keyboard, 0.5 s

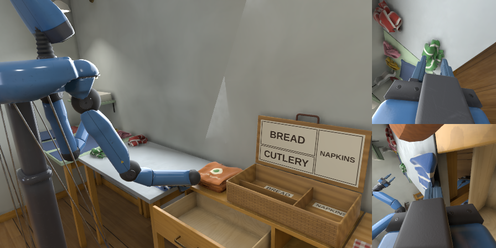R -122 727 1356, -52 51 69, 36 86 -36, 4. L -654 575 1821, 9 88 46, -42 45 -79, 39. Base. Camera 1547, -2 27 96, 100 7 0

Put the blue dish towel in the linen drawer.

R> d21 r41 s40 k5 e4 l9 x3
